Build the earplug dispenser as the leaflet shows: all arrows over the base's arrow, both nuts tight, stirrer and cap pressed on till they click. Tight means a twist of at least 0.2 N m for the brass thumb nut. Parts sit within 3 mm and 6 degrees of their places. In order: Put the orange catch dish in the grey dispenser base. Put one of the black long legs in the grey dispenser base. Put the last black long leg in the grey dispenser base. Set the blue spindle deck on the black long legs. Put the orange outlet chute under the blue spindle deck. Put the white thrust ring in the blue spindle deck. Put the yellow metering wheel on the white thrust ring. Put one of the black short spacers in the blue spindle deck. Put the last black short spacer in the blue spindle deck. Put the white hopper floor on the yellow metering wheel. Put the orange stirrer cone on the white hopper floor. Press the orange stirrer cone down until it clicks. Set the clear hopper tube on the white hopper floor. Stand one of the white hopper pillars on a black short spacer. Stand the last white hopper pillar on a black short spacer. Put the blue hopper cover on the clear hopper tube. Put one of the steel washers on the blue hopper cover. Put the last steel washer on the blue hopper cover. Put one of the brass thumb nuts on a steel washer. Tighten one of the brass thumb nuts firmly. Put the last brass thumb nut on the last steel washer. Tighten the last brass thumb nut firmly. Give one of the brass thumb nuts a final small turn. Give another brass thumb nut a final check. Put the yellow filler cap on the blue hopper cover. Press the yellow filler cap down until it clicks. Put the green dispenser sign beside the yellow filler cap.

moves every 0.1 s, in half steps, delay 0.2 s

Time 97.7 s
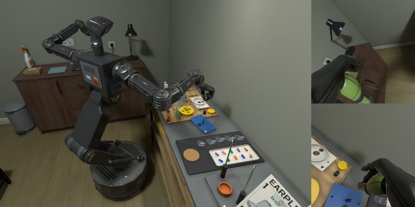C534 R579663500501600500595499531016t516543625i523596627m506551626r490540566l478539560e506621433 L364612658500600500436500423096t515512623i521394624m504394625r487393622l472396602e299594592

Rt500506497m500496498r500500499l501500499
Rt501513494i500501499m499492496r500500497l501500497
Rt500505497i500505499m499496498
Rt499501499i500506498m500497499r500500497l501500497
Rr500500497l500500498
Rl500501498
Rm500499499r500501498
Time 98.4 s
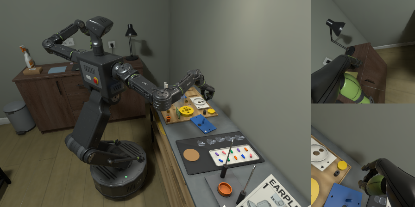C534 R579663500501600500595499531013t517546623i523598627m506550625r490540563l479539556e506621433 L364612658500600500436500423096t515512623i521394624m504394625r487393622l472396602e299594592

hold
hold
hold
Rt498500500m499499500
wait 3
Rt498501500
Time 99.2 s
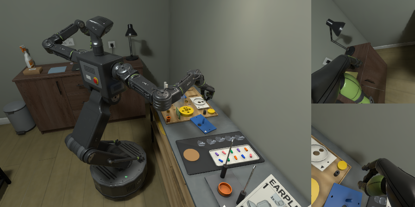C534 R579663500501600500595499531013t517545623i523597627m506550625r490541561l479540555e506621433 L364612658500600500436500423096t515512623i521394624m504394625r487393622l472396602e299594592

hold
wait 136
R500500500
R500510496502498500500t498494501m501505501l500500501
R500522492502496500500t498472505i501504499m502528505r500500502l500500502
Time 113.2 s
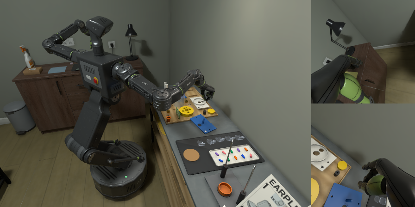C534 R579663500501600500595499531014t517546623i523600626m506550625r490541561l479540555e506621433 L364612658500600500436500423096t515512623i521394624m504394625r487393622l472396602e299594592

R497536484504492502500t498449502i501505499m501546503l500499504
R497548480504490502500t500449498i500505498m500545500l500499504
R497558474506488500500t500466495i500503499m499532496r500500502
R495566472508486500500m499516496r500500502e473516483
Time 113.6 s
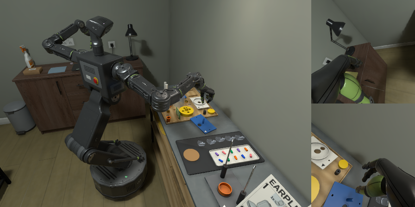C534 R578670496500600503593499536079t515503627i524603625m507590629r490541563l478539558e502622431 L364612658500600500436500423096t515512623i521394624m504394625r487393622l472396602e299594592

R492568470508486502500r500500502e473520485
R495564474506488502500r500500502
R497556480504490500500
R499548486504494500500
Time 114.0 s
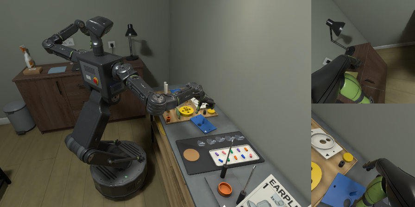C534 R577685490499600508589497545096t515488623i524605624m506606625r490541565l478539559e498625428 L364612658500600500436500423096t515512623i521394624m504394625r487393622l472396602e299594592

R500534494
R502524498500498500500
R502512500
hold
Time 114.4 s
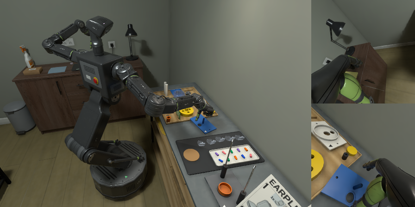C534 R577692488499600510588496547096t515488623i524605624m506606625r490541566l478539559e498625428 L364612658500600500436500423096t515512623i521394624m504394625r487393622l472396602e299594592

hold
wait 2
R500500504
R500500506
hold
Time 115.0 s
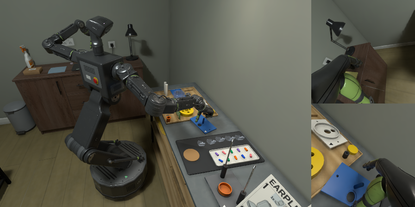C534 R577693488499600509588496548096t515488623i524605624m506606625r490541566l478539559e498625428 L364612658500600500436500423096t515512623i521394624m504394625r487393622l472396602e299594592

hold
hold
R500512500
R498528500
R500540500
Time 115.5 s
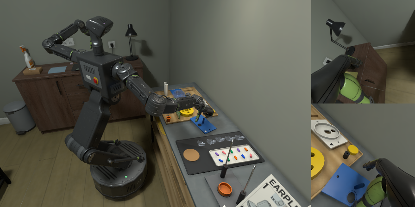C534 R577694489499600509588496548096t515488623i524605624m506606625r490541566l478539559e498625429 L364612658500600500436500423096t515512623i521394624m504394625r487393622l472396602e299594592

R502542502e523486513
R502536502e523482513
R500526502e515488509
R500512500e508494506
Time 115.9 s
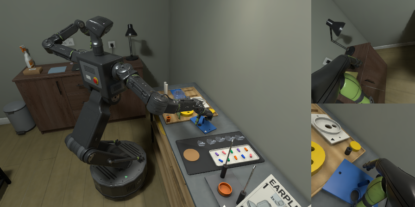C534 R577702489499600509588497548096t515487623i524605624m506606625r490541566l478539559e502623431 L364612658500600500436500423096t515512623i521394624m504394625r487393622l472396602e299594592

hold
hold
hold
Rt500510501i500499500m500495500
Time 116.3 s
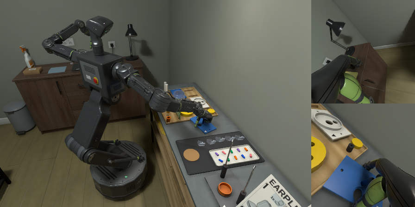C534 R577705489499600510588496548096t515487623i524606624m506606625r490541566l478539559e503622432 L364612658500600500436500423096t515512623i521394624m504394625r487393622l472396602e299594592

hold
Rm500495500
Rt500506502i500497501m500498500
Rt500513503i500493502m500493501r500500498l501501498
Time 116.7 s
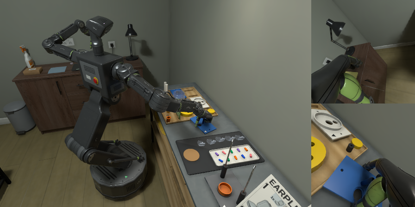C534 R577705488499600510588496548096t515493623i524605625m506604625r490541566l478539559e503622431 L364612658500600500436500423096t515512623i521394624m504394625r487393622l472396602e299594592

Rt500522503i500489503m500490501r500500497
Rt501526503m500489501l501501497
Rr500500497
Rr500500497l500500498
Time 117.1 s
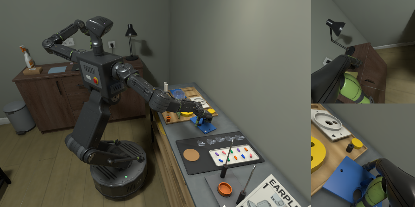C534 R577704488499600510588496548095t515492624i524603625m506602625r490541563l479540557e503622431 L364612658500600500436500423096t515512623i521394624m504394625r487393622l472396602e299594592

Rl500500498
Rr500500497l500500498
R500496502
R500488502r500501497l500501498
R500474502e498488496
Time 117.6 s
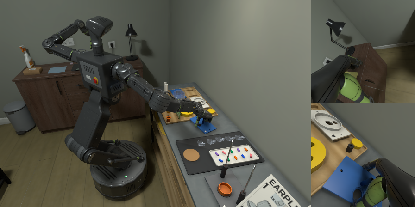C534 R577704488499600510588496548095t515493624i524603625m506602625r490541559l479540554e503622431 L364612658500600500436500423096t515512623i521394624m504394625r487393622l472396602e299594592

R500458502
R500444504i499492502r499501498l500501498
R502434502t500511499i499497500m500495500
R502428500500500500500t500519495i500486498m500479497
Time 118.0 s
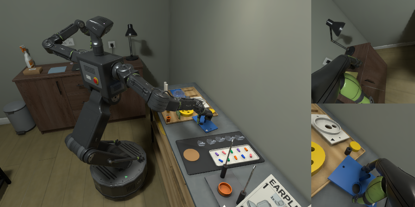C534 R577694489499600510588496548061t516516627i523591628m506593626r490542557l478541552e501620429 L364612658500600500436500423096t515512623i521394624m504394625r487393622l472396602e299594592

R500438502t499517498i501509497m500496499r500498510l501497508
R500468502t499507499m500495500
Ri501510498m500496501
Rt500501500m500495500
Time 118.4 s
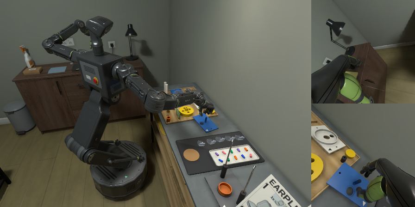C534 R577685489499600510588496548042t515532624i524594626m506584625r490540563l479539557e497620427 L364612658500600500436500423096t515512623i521394624m504394625r487393622l472396602e299594592

Rt500502500m500495500
R500498502t500503500i500497500m500495500
Rt500502500i500497500
Ri500497500m500495500
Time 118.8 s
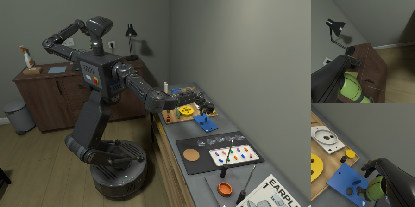C534 R577685489499600510588496548037t515532624i524592626m506576626r490540566l479539559e498620427 L364612658500600500436500423096t515512623i521394624m504394625r487393622l472396602e299594592

Rt500503500i500497500m500494500
Ri500497500
Rt500503500i500497500m500495500
Rt500503500i500497500m500494500
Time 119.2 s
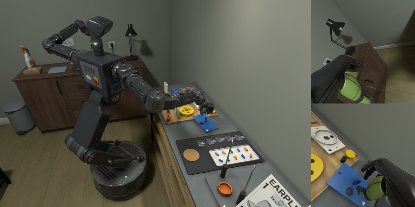C534 R577685489499600510588496548030t515534624i524589626m506570626r490540566l479539559e497620427 L364612658500600500436500423096t515512623i521394624m504394625r487393622l472396602e299594592

Rt500503500i500496500m500494500
Rt500503500m500494500
Rt500503500i500496500m500494500
Rt500503500i500496500m500494500
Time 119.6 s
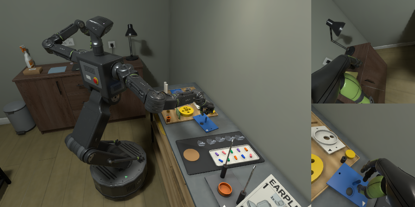C534 R577685489499600510588496548022t515537625i524585626m506563626r490540566l479539559e497620427 L364612658500600500436500423096t515512623i521394624m504394625r487393622l472396602e299594592

Rt500503500i500496500m500494500
Rt500504500i500495500m500494500
Ri500495500m500494500
Ri500495500m500494500
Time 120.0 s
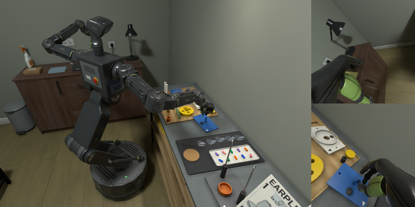C534 R577685489499600510588496548012t515541625i524580626m506556626r490540566l479539559e497620427 L364612658500600500436500423096t515512623i521394624m504394625r487393622l472396602e299594592

Ri500494500
Ri500494500
Ri500494500
Rt500494500i500488500m500509499
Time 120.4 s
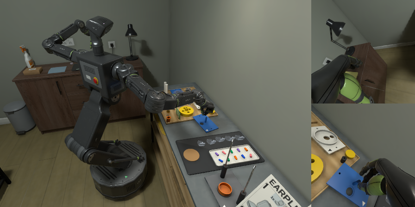C534 R577685489499600510588496548005t515542625i524572626m506551626r490540566l479539559e497620427 L364612658500600500436500423096t515512623i521394624m504394625r487393622l472396602e299594592

Rt500478500i500502500m500519500
Rt500467499i500516499m500530499
Rt500460499i500531499m500532500
Rt500463498i500533499m500537500
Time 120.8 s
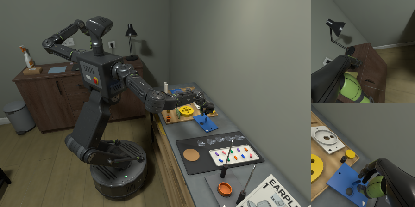C534 R577685489499600510588496548031t515525625i524572626m506569626r490540566l479539559e497620427 L364612658500600500436500423096t515512623i521394624m504394625r487393622l472396602e299594592

Rm500527500
Ri499511498m500516499
hold
hold
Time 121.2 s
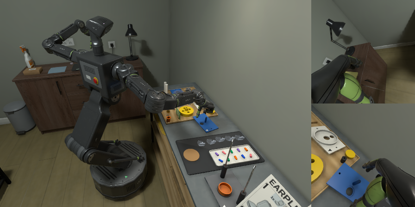C534 R577685489499600510588496548096t515488623i523603625m506606625r490540566l479539559e497620427 L364612658500600500436500423096t515512623i521394624m504394625r487393622l472396602e299594592

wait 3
R510510505500504500500
R519520509500508502500
R523530513500510502500
R523536513500510502500
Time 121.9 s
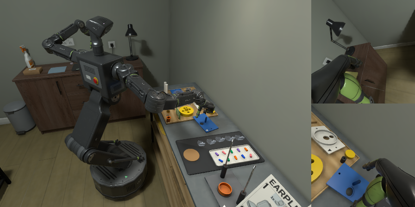C534 R578687489499599510589497545096t515488623i523603625m506606625r490540566l479539559e500619429 L364612658500600500436500423096t515512623i521394624m504394625r487393622l472396602e299594592

R517534509
R506526506
R500514502
hold
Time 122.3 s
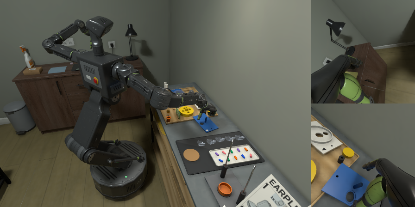C534 R582694491498599510591498541096t515488623i523603625m506606625r490540566l479539559e505618433 L364612658500600500436500423096t515512623i521394624m504394625r487393622l472396602e299594592

hold
hold
R500512502500502500500
R502526502
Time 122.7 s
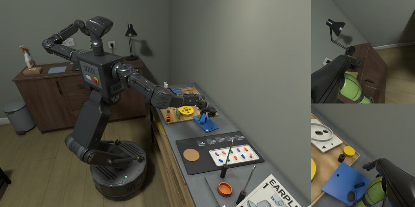C534 R582694491498599510591497541096t515488623i523603625m506606625r490540566l479539559e505618433 L364612658500600500436500423096t515512623i521394624m504394625r487393622l472396602e299594592

R502538502
R500542502e523486519
R500536500e525484521
R500526500
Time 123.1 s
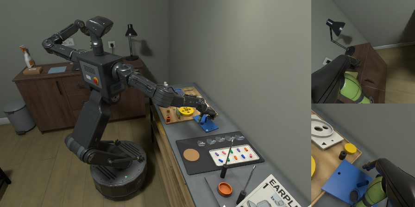C534 R582702491498599510591497541096t515488623i523603625m506606625r490540566l479539559e509616436 L364612658500600500436500423096t515512623i521394624m504394625r487393622l472396602e299594592

R500514500i501503499
hold
hold
hold
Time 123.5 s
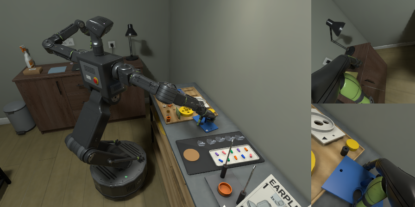C534 R582706491498599510591497541096t515487623i524606624m506606625r490540566l479539559e511615438 L364612658500600500436500423096t515512623i521394624m504394625r487393622l472396602e299594592

Ri500495501m500495500
hold
Ri500498500m500495500
Ri500502500m500495500
Rm500495500
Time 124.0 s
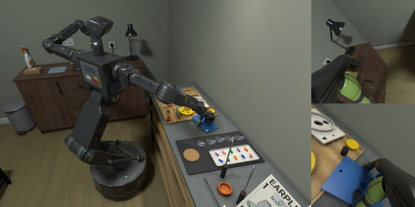C534 R582706491498599510591497541096t515485622i524601626m506601625r490540566l479539559e511615438 L364612658500600500436500423096t515512623i521394624m504394625r487393622l472396602e299594592

Rm500495500
Rt500509503i500498501m500497501r500500499
Rt500517504i500493502m500493500r500500497l500500498
Rt500524505i499490503m500489500l501500497
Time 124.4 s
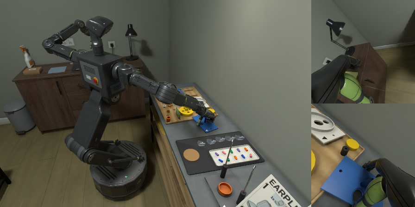C534 R582706491498599510591497541096t515486622i524603625m506600625r490540566l479539559e511615438 L364612658500600500436500423096t515512623i521394624m504394625r487393622l472396602e299594592

Rm500488500r500500497
Rt500523504i499488502m500485500r500500497l501501497
Rr500500497
Rr500500497l500500498
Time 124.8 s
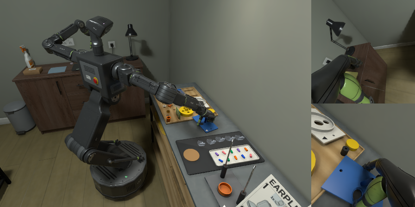C534 R582706491498599510591497541096t515489623i523601626m506600625r490540562l479539556e511615438 L364612658500600500436500423096t515512623i521394624m504394625r487393622l472396602e299594592

Ri500490502r500500497l500500498
hold
R500494502t500523504r500501497l500501498
R502486502
R502472502500500498500
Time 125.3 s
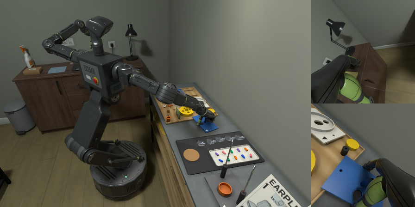C534 R581705491498599510591498541096t515489623i524600626m506600625r490540559l479540553e511615438 L364612658500600500436500423096t515512623i521394624m504394625r487393622l472396602e299594592

R500460502r500501499l500501499
R498450500t501521503i499492501
R500434502t500511499i500494499m500495499r500501499l500501499
R500428502t500484497i500508498m500503500r500500501l500500501
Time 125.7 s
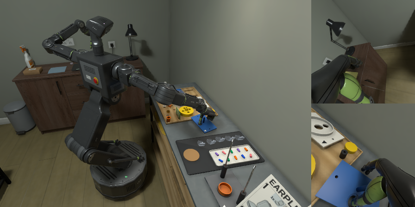C534 R582698491499600510591497541063t515511627i523590628m506586625r490541557l478541552e508615434 L364612658500600500436500423096t515512623i521394624m504394625r487393622l472396602e299594592

R500452502t500485497i501506498m500495500r500499509l501498508
Rt500489498i501503499
Rt500499499i500499499m500495500
Rt500503499i500497499m500495500l500500502
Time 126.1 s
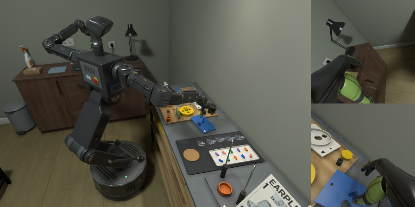C534 R582688491499599510591497541073t515500625i524594626m506582625r490540564l479539558e504615432 L364612658500600500436500423096t515512623i521394624m504394625r487393622l472396602e299594592

R500498502t500504500i500497500m500495501
Rt500505500i500495500m500495500
Rt500506500i500494500m500495500
Rm500494500
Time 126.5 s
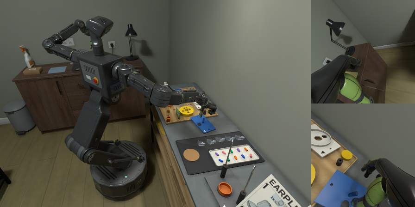C534 R582688491499599510591497541065t515504624i524590625m506577626r490540566l479539559e504615432 L364612658500600500436500423096t515512623i521394624m504394625r487393622l472396602e299594592

Rt499505500i500495500
Rt499505500i500495500m500495500
Rt500505500i500495500m500494500
Rt500505500i500495500m500494500
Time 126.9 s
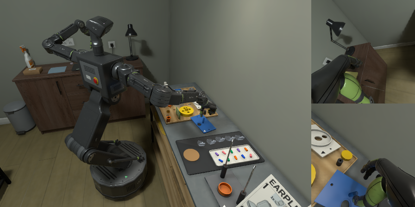C534 R582688491499599510591497541053t515510624i524584625m506571626r490540566l479539559e504615432 L364612658500600500436500423096t515512623i521394624m504394625r487393622l472396602e299594592

Rt500505500i500495500m500495500
Rt500505500i500495500m500494500
Rt500505500i500495500m500494500
Rt500505500i500495500m500494500
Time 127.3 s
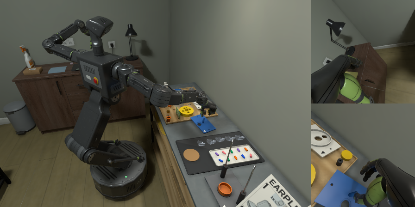C534 R582688491499599510591497541040t515516624i524578625m506564626r490540566l479539559e504615432 L364612658500600500436500423096t515512623i521394624m504394625r487393622l472396602e299594592

Rt500505500i500495500m500494500
Rt500505500i500495500m500494500
Rt500505500i500495500m500494500
Rt500505500i500495500m500494499
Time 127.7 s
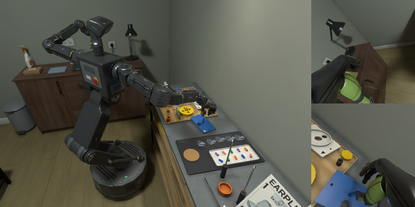C534 R582688491499599510591497541028t515521624i524572625m506557626r490540566l479539559e504615432 L364612658500600500436500423096t515512623i521394624m504394625r487393622l472396602e299594592

Rt500505500i500495500
Rt500505500i500495500
Rt500505500i500495500
Rt500506500i500495500
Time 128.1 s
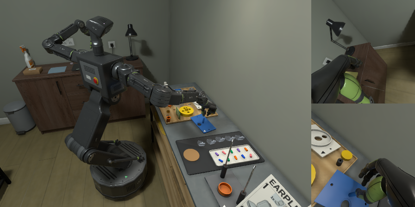C534 R582688491499599510591497541015t515528624i524565625m506550625r490540566l479539559e504615432 L364612658500600500436500423096t515512623i521394624m504394625r487393622l472396602e299594592

Rt500506500i500495500
Rt500506500i500495500
Rt500505500i500495500
Rt500505500i500495500
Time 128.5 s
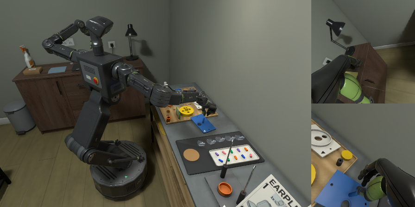C534 R582688491499599510591497541006t515534625i524560625m506550625r490540566l479539559e504615432 L364612658500600500436500423096t515512623i521394624m504394625r487393622l472396602e299594592

R500498500t500493500i500507500m500515501
R498494500t500480500i500520500m500526501
R498494500498498500500t500468500i500526501m500532501
R498504502t500470500i500529500m500529500
